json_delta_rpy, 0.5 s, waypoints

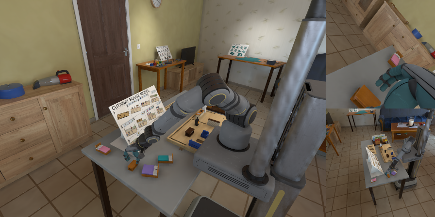R 442 299 32, 0 0 -100, 99 17 0, 39, tips 12 13 104, 20 65 105, 5 65 105. Base. Camera -20 712 637, 50 -73 -46, -82 -58 2

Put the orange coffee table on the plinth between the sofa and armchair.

{"arm": {"position": {"x": 0.3, "y": -0.1, "z": -21.5}, "rotation": {"roll": 0.1, "pitch": 0.0, "yaw": 0.0}, "grip": 0.48, "thumb": {"thumb_x": 0.2, "thumb_y": 0.1, "thumb_z": 0.0}, "index": {"index_x": 0.0, "index_y": -0.3, "index_z": 1.0}, "middle": {"middle_x": 0.0, "middle_y": -0.5, "middle_z": 1.0}}, "base": {"forward": 0.2, "left": 0.2, "turn_left": 0.0}}
